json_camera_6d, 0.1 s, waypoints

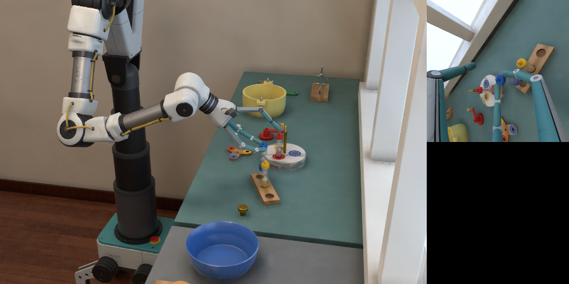R 154 5 1688, 77 53 35, -63 71 32, 53, tips 0 -63 199, 17 8 200, -16 7 200. Base. Camera 927, -1 -88 -47
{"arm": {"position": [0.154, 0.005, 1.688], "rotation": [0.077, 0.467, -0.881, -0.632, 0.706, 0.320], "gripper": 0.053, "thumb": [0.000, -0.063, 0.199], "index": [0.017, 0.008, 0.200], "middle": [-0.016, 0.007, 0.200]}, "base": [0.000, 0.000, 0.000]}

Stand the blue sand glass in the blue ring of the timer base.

{"arm": {"position": [0.185, -0.036, 1.687], "rotation": [0.076, 0.459, -0.885, -0.632, 0.709, 0.313], "gripper": 0.038, "thumb": [0.000, -0.063, 0.200], "index": [0.009, 0.007, 0.198], "middle": [-0.009, 0.006, 0.198]}, "base": [0.000, 0.000, 0.000]}
